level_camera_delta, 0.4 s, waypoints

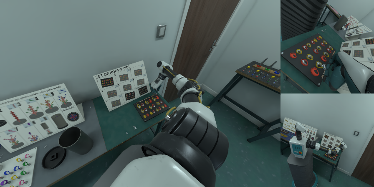R 134 603 561, 0 100 0, -79 0 -61, 0, tips 17 37 107, 20 53 108, 7 44 67, -10 42 60, -22 40 54. Base. Head -48 47. Camera 664, 0 74 68, 100 0 0

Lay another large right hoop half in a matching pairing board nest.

R517528497499489499500t500504498i500497498m500500499r501500499l501501499
